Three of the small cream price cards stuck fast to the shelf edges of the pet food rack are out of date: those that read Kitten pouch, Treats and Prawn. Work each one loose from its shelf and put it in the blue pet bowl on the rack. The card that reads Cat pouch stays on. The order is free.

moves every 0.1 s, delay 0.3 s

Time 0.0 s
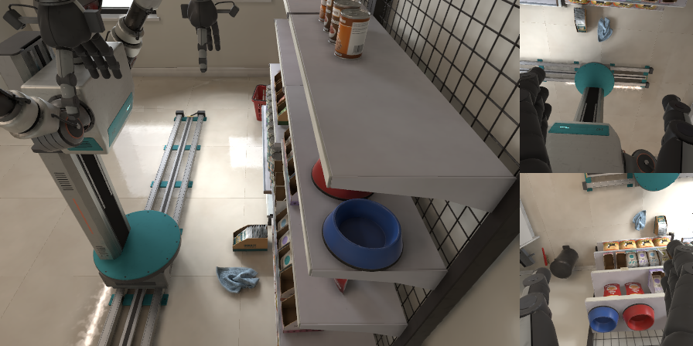C542 R425571385500600500500500600126t500425645i523574647m500574647r477574647e351552382 L464592476500600500500500400126t500576645i523426647m500426647r477426647e419557543

hold
Ri500503499r500503499
Ri500511495r500511495
Ri500517491r500517491
Ri500521487r500521487
Ri500516489r500516489
Ri500511492r500511492
Ri500507495r500507495
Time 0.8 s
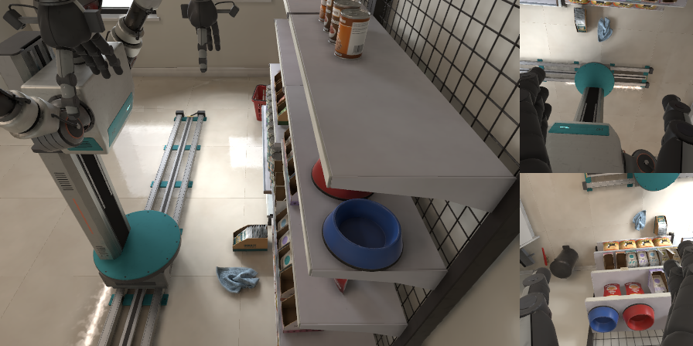C542 R425571385500600500500500600126t500425645i523586641m500574647r477586641e351552382 L464592476500600500500500400126t500576645i523426647m500426647r477426647e419557543

Ri500505496r500505496
Rt500501500
R503503498501499499500t500506500m500494500e502504493 L498500504
R509507494503498497500t500512500i500501499m500489500r500501499e506512482 L495500510
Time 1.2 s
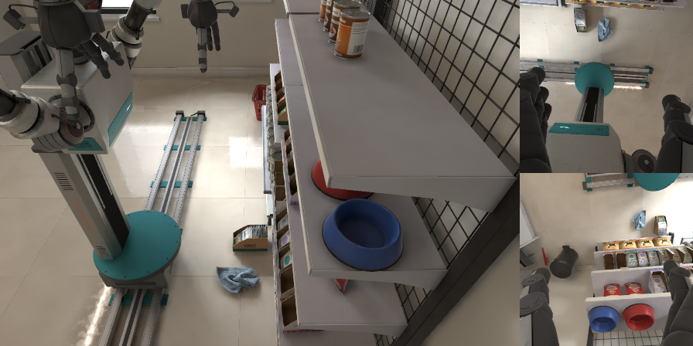C542 R425571385500600500500500600126t500424645i523602630m500574647r477602630e351552382 L464592476500600500500500400126t500576645i523426647m500426647r477426647e419557543

R517515487505496495500t500511500m500489500e510518474 L491500520
R525523481508495493500t500510499m500490499e511523471 L487500530
R531528478510494491500t500507499m500489499e511525471 L483499538
R534531477511493489500t500506500m500489500e510526472 L481499542e494492549
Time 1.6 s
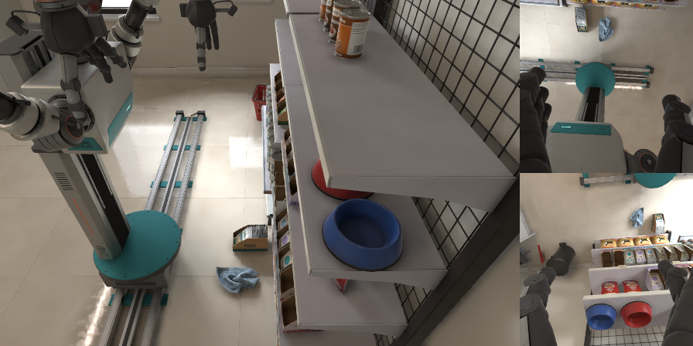C542 R428573383503600503498497600114t500433646i523600631m500565647r477600631e352554379 L463592480500600500500500400126t500576645i523426647m500426647r477426647e418555546

R533534478511493489500t500506500m500488500 L481499543
R533536479512493488500t500507500m500487500 L482500543
R532538480512494488500t500508500m500488500 L481500542
R530539481512495488500t500509500m500488500 L480500542e490503544
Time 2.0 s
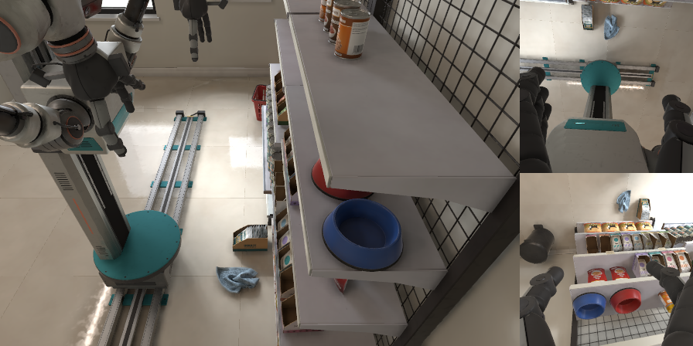C542 R442585374515597520487482598093t500441645i523600631m500552647r477600631e358565366 L455592496501600500500500400126t500576645i523426647m500426647r477426647e413550565

R528541483512495488500t500509500m500488500 L480499543e492507544
R527542486512495487500t500509500m500488500 L482500543
R524543487512496487500t500509500m500488500e508561476 L482500543
R521545488512497487500t500509500m500495500 L481499543
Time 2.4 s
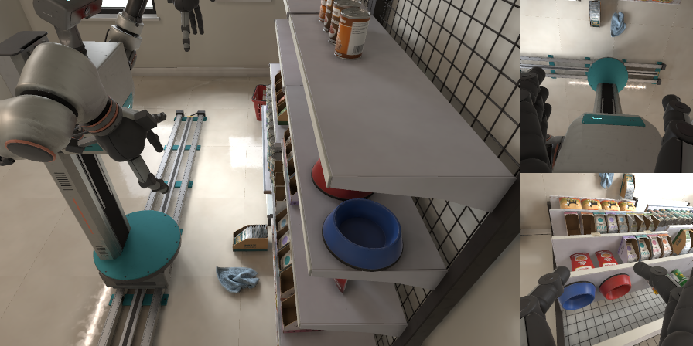C542 R456602366529587539474468591070t500449645i523600631m500537647r477600631e362582353 L446592515501600499500499400126t500576645i523426647m500426647r477426647e408549586

R518544489511497488500t500510500m500495500 L482499540
R515540493510497489500t500511500m500496500 L484500536e492515533
R514539496509498489500t500512500 L485500536e493517532
R514544497510498487500t500512500m500498500e520591507 L485500538e488517532
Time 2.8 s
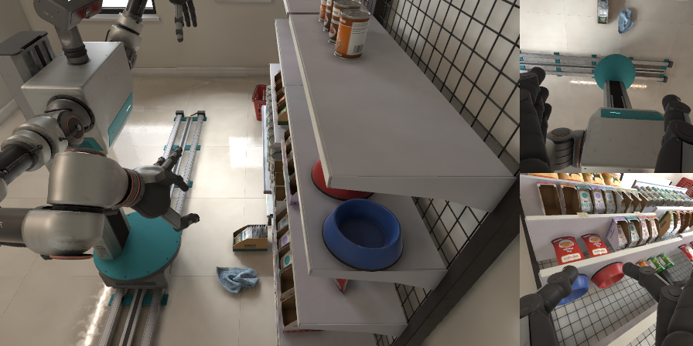C542 R467621361541571557461457582049t500459645i523600631m500526647r477600631e366607343 L437592533501600499500499400126t500576645i523426647m500426647r477426647e401553604

R511551494511499487500t500504499m500493498e505573513 L483499541e483517532
R505550496510500486500t500512496i500499501m500480493r500499501 L479499543e481519532
R503549498510501485500t500502499i500502498m500500501r500502498 L479499543e481520531
R502551500509502486500t500509498i500501499m500495498r500501499 L482500541e485523528
